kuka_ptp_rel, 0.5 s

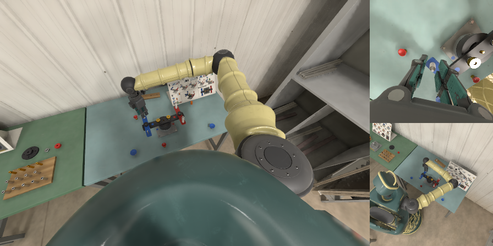R joints 83 38 83 107 81 81 -38, 697 -78 149, 1 0 -100, -95 -31 -1, 29. Torso joints 831. Base. Head -33 57. Camera 109 -39 806, 46 -30 -84, -54 -84 0

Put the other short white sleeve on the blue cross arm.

PTP_REL {A1 0.15, A2 -4.14, A3 2.90, A4 -16.56, A5 2.84, A6 1.53, A7 17.11}
